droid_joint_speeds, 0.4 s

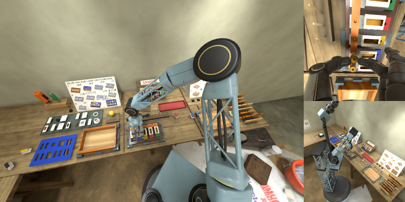R joints -35 46 48 118 -52 42 -108, 216 545 79, -2 -2 -100, -70 -72 3, 16, tips 0 -21 158, 30 95 176, 0 19 161, -30 95 176. Torso joints 540. Base. Head 35 52. Camera 1 253 863, 50 35 -79, 58 -82 0

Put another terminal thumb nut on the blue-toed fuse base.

[0.00, 0.07, 0.00, -0.06, 0.04, 0.06, -0.06, 0.99, 0.000, 0.000, 0.000, 0.000, 0.000, 0.000, 0.000, 0.000, 0.000, 0.000, 0.000, 0.000, 0.000, 0.000, 0.000, 0.000, 0.00, 0.00]
